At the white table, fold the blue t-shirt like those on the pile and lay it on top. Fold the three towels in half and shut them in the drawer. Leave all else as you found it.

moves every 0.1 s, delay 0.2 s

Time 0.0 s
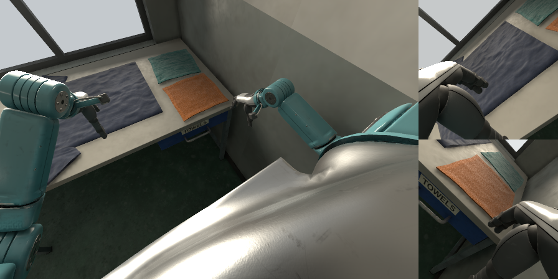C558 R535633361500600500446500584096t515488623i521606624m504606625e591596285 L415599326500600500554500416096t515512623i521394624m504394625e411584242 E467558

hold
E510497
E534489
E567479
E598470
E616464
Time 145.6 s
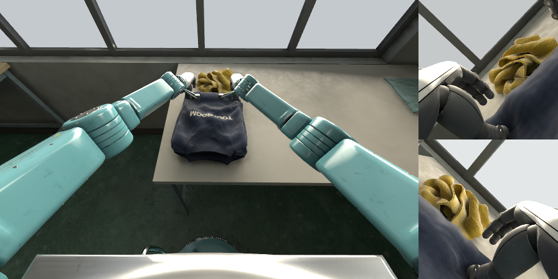C555 R528621399500594534501466594047t516516624i521578625m504578625e560572295 L480621402506594533483534408047t515484624i521422625m504422625e446565299 E500555

hold
hold
hold
Rt500499500
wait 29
R500492500501500500500 L500493499
R500484499 L500484498
R502477497e518497501 L499476497
R503473495500499500500e521495501 L499473495
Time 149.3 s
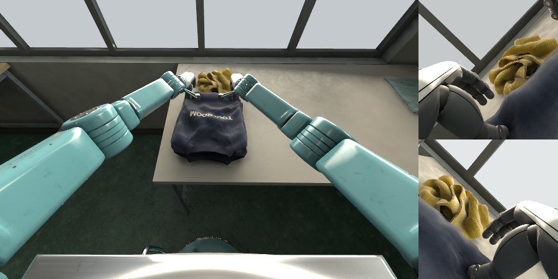C555 R528620399500594534500466594047t515516624i521578625m504578625e560572295 L480620401506594533483534408047t515484624i521422625m504422625e444565299 E500555

R507472494499497500500 L496472493500501499500
R511472493499496500500 L493472492500502499500e471490500
R517474493499494500500 L489474490499503500500
R521475492499492500500 L486476489498504500500
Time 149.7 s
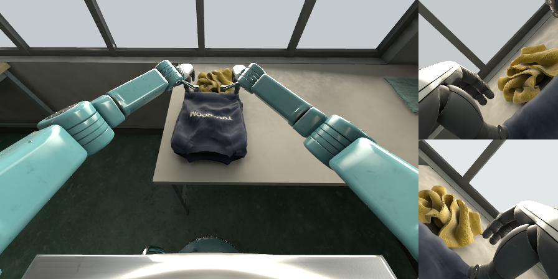C555 R529609397499594534499466594047t515516624i521578625m504578625e568571296 L479609399506594534482534408047t515484624i521422625m504422625e434564299 E500555

R526476491499490500500 L483477487498505500500t500501500
R527478490499490500500 L481478487498506501500
R524484492499491500500 L484484489499505501500
R518490495499493500500 L488490492499503500500
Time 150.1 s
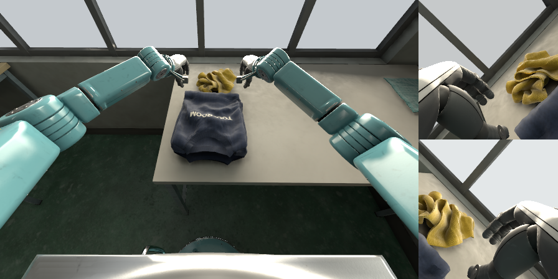C555 R538599394496594533488467594047t515516624i521578625m504578625e582568294 L473599395508594532477533408047t515484624i521422625m504422625e420560298 E500555

R509495498 L494495496
R503498499 L498498499
hold
hold
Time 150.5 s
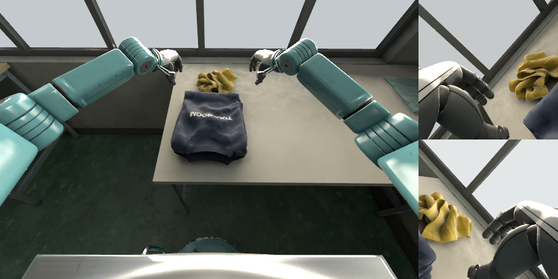C555 R546593391493595531479468592047t515516624i521578625m504578625e591566292 L468594391509595530473531409047t515484624i521422625m504422625e413557296 E500555

L500500500 B500499500
B503495500
B508487499
B513478498
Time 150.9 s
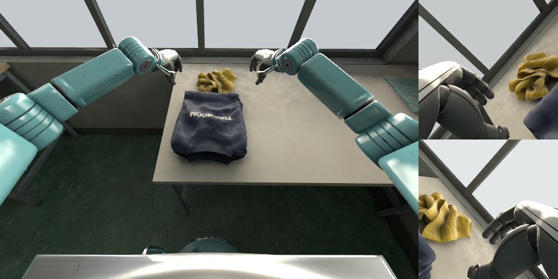C555 R546593391493595531479468592047t515516624i521578625m504578625e591566291 L468594391509595530473531409047t515484624i521422625m504422625e413557296 E500555

B518469497
B523461497
B527455497
B530450497
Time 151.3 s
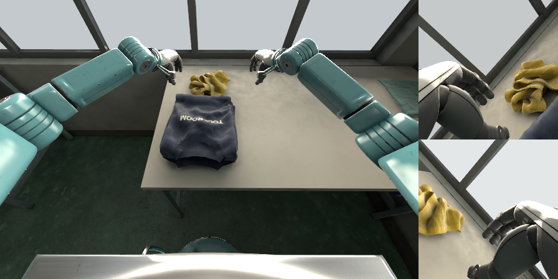C555 R546593391493595531479468592047t515516624i521578625m504578625e589566290 L468593391509595530473531409047t515484624i521422625m504422625e411557295 E500555

B532446496
B533444495
B533443495
B533444496
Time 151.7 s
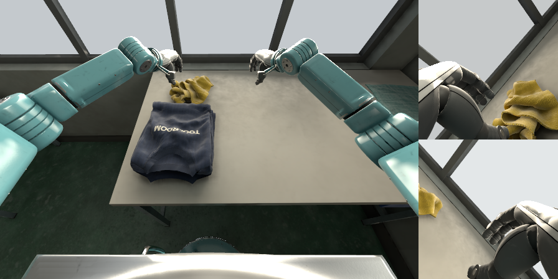C555 R546593391493595531479468592047t515516624i521578625m504578625e588566290 L468594391509595530473531409047t515484624i521422625m504422625e410557294 E500555

B532447496
R499500500 B530450496
B527455497
B523462497
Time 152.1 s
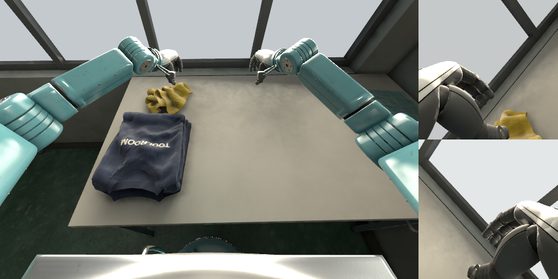C555 R546594391493595531479468592047t515516624i521578625m504578625e588566290 L468594391509595530473531409047t515484624i521422625m504422625e410557294 E500555

B518470498
B513478498
B508486499
hold
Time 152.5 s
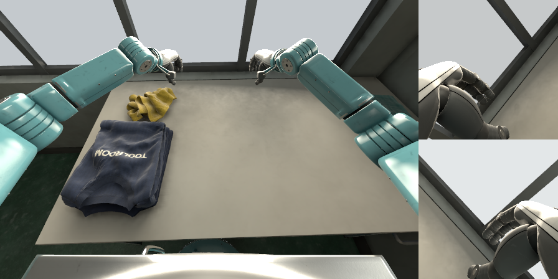C555 R546594391493595531479468592047t515516624i521578625m504578625e589566291 L468594391509595530473531409047t515484624i521422625m504422625e411557295 E500555

hold
hold
hold
L501501500500501500500
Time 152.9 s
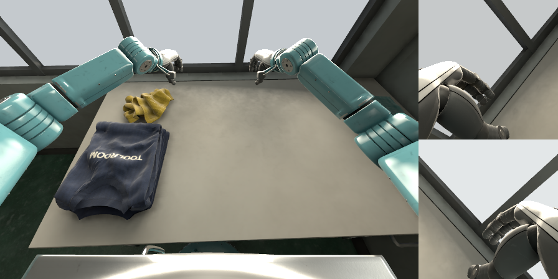C555 R546593391493595531479468592047t515516624i521578625m504578625e591566292 L468594391509595530473531409047t515484624i521422625m504422625e413557296 E500555

hold
hold
hold
L499500499i500499500
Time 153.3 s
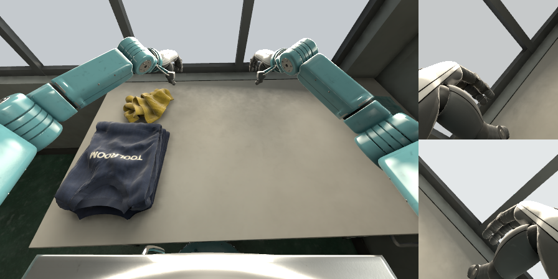C555 R546593391493595531479468592047t515516624i521578625m504578625e591566291 L468594391509595530472531409047t515484624i521422625m504422625e413557296 E500555

L490501496498501501500t500501500m500499500
L479502492496502501500
L469505489494503502500i500499500
L463510486492504503500
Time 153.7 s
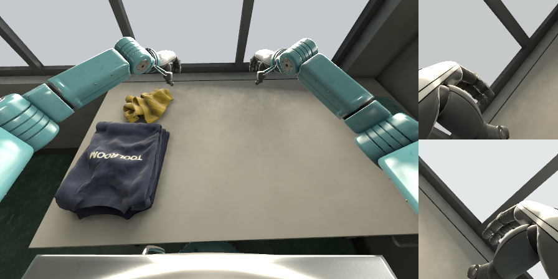C555 R546594391493595531479468592047t515516624i521578625m504578625e591566291 L465594390509596528471529409048t515485624i521422625m504422625e411557296 E500555

L463513485492504503500
L465516485492503503500
L467519487491503503500
L470523488491503503500
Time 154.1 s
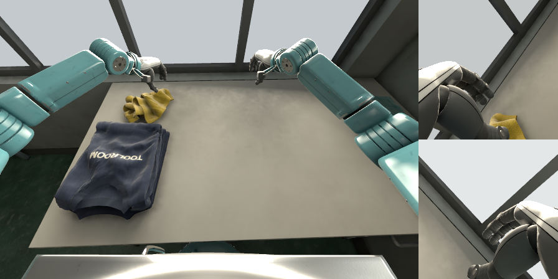C555 R546593391493595531479468592047t515516624i521578625m504578625e591566291 L450599383506598517465519408049t515485624i521421625m504421625e402556291 E500555

L473529488492504503500
L475533489493503503500
L482529491494502503500
L489521494496501502500e501502500
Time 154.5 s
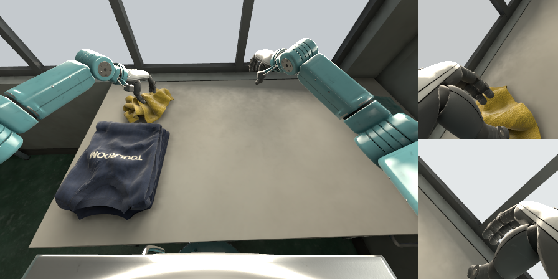C555 R546594391493595531479468592047t515516624i521578625m504578625e591566291 L437610377502600505460506409049t515485624i521421625m504421625e397557288 E500555

L495511497498501501500e501500501
hold
L501501500
hold
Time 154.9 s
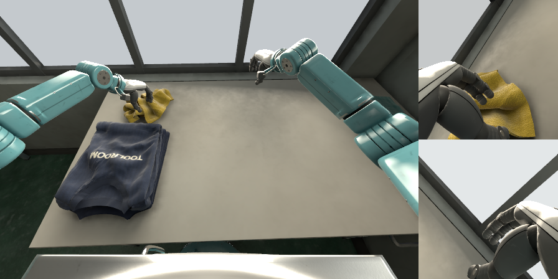C555 R546594391493595531479468592047t515516624i521578625m504578625e591566292 L433617375500600500458500409049t515485624i521421625m504421625e397559287 E500555

hold
hold
L500499500
hold
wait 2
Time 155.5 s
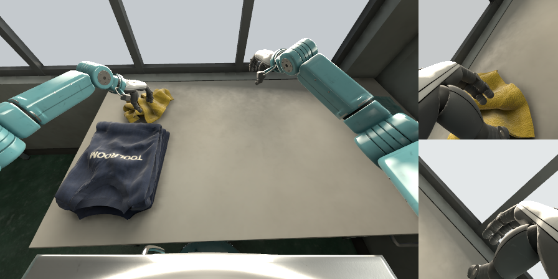C555 R546594391493595531479468592047t515516624i521578625m504578625e591566291 L433617375500600500458500409049t515485624i521421625m504421625e397560287 E500555

L500504499500497500500t500499500i500501500
L501509498500495500500t501492499i500505499m500503499
L501515497500493500500t500498500i500502500m500502500
L501518497500492500500t500495500i500503500m500502500
L501519497500492500500t501487498i499509499m500505499
